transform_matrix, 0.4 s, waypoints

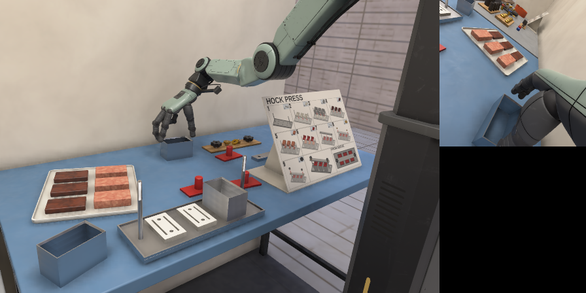R 654 175 83, 0 2 -100, -4 100 2, 113, tips 19 -10 148, 31 122 150, 8 123 150, -13 48 79. Base. Camera -386 638 448, 80 -50 -33, -51 -86 6
matrix: -0.999 -0.044 -0.002 0.654 -0.044 0.999 0.015 0.175 0.001 0.015 -1.000 0.083; gripper: 0.113; thumb: 0.019 -0.010 0.148; index: 0.031 0.122 0.150; middle: 0.008 0.123 0.150; ring: -0.013 0.048 0.079
base: 0.000 0.000 0.000

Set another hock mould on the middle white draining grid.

matrix: -0.999 -0.043 0.001 0.654 -0.043 0.999 0.015 0.175 -0.002 0.015 -1.000 0.058; gripper: 0.115; index: 0.031 0.124 0.150; middle: 0.008 0.124 0.150; ring: -0.013 0.048 0.080
